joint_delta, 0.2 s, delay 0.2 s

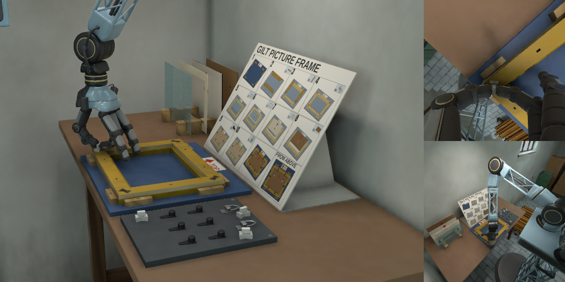R joints 7 71 27 132 54 -32 3, 407 150 35, -1 0 -100, 65 -76 -1, 5, tips 0 -16 158, 30 98 175, 0 12 161, -30 100 174. Torso joints 820. Base. Camera 26 -1308 538, 42 85 -31, 90 -45 0

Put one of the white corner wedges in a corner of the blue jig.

R500499500501500499501504t500498500i500500500m500502500r500501500 B500500500
